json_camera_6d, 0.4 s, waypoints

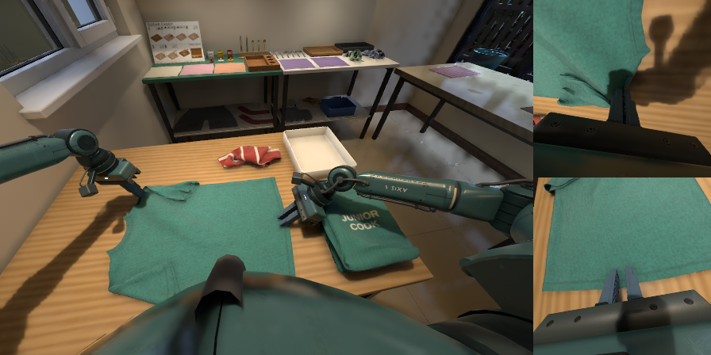R 48 124 565, -67 59 45, -17 -71 68, 13. L -400 47 599, 18 61 77, -98 2 21, 2. Base. Head -10 46. Camera 1311, 0 -69 -72
{"right": {"position": [0.048, 0.124, 0.565], "rotation": [-0.726, -0.378, -0.575, -0.169, -0.712, 0.682], "gripper": 0.013}, "left": {"position": [-0.400, 0.047, 0.599], "rotation": [-0.115, 0.793, -0.599, -0.978, 0.016, 0.209], "gripper": 0.002}, "base": [0.000, 0.000, 0.000], "head": [-0.173, 0.804]}

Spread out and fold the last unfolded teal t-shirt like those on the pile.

{"right": {"position": [0.050, 0.129, 0.569], "rotation": [-0.733, -0.375, -0.567, -0.169, -0.708, 0.686], "gripper": 0.014}, "left": {"position": [-0.405, 0.053, 0.614], "rotation": [-0.086, 0.796, -0.599, -0.976, 0.052, 0.209], "gripper": 0.002}, "base": [0.000, 0.000, 0.000], "head": [-0.174, 0.805]}
